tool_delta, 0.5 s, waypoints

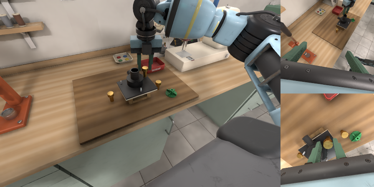R 19 279 442, -1 100 0, 100 1 8, 33. L -387 33 127, 39 67 64, 76 16 -63, 110. Base. Head -29 45. Camera 1308, 0 70 71, 100 0 0

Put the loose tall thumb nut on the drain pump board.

R500500501500500628500 L499500501500500500500
